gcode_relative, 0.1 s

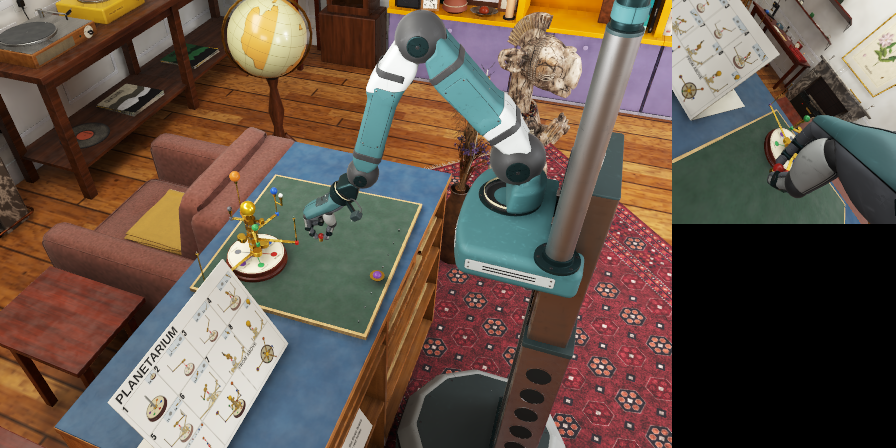R 505 84 224, 2 -6 -100, 97 24 0, 4, tips 15 32 124, 16 59 125, 7 45 63. Base. Camera 12 1090 1241, 30 -69 -66, -93 -37 -4

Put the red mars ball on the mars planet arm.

G91 G1 X12.4 Y-7.9 Z4.3 A0.2 B0.1 C-1.0 S0.0
